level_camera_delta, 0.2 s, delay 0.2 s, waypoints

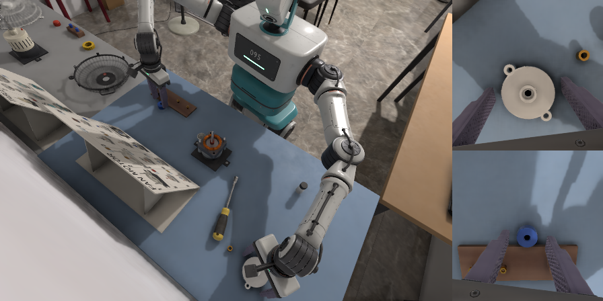R -221 724 674, 0 100 0, -71 0 70, 56. L 143 744 40, -15 99 -7, -40 0 91, 102. Base. Camera 1715, 7 85 52, 100 -8 0

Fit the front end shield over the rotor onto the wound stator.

R500500500 L500505500499500501499 B500500500
